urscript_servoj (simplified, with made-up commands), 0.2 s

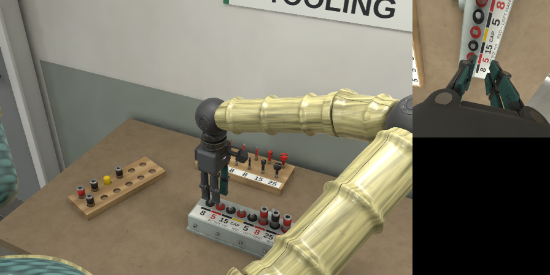R joints 133 52 42 115 -72 -70 -6, 659 -300 140, -1 -1 -100, -82 57 0, 29. Torso joints 624. Base. Camera -268 -241 942, 83 -3 -56, -5 -100 -2
servoj([2.3134, 0.9110, 0.7291, 2.0128, -1.2520, -1.2221, -0.1120])
rq_move(189)
set_torso([0.624])
set_base([0.000, 0.000, 0.0000])

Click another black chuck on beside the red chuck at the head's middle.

servoj([2.2689, 0.8102, 0.7629, 1.9890, -1.2215, -1.1698, -0.0192])
set_base([0.000, 0.000, 0.0002])
